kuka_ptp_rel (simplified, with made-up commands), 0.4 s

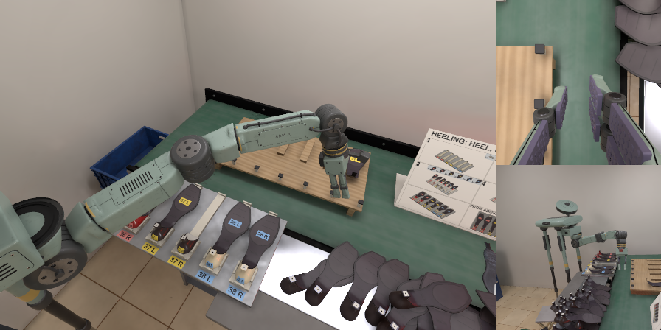R joints 5 104 92 34 -112 -81 -148, 897 -352 173, 12 -37 -92, -95 -32 0, 24. Torso joints 598. Base. Camera 304 -475 783, 54 46 -70, 68 -74 3

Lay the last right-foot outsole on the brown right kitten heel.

PTP_REL {A1 0.38, A2 -0.26, A3 -0.01, A4 -1.03, A5 -0.04, A6 -0.16, A7 0.62}
SET_base({forward 10.4, left 3.3, turn_left 0.00})
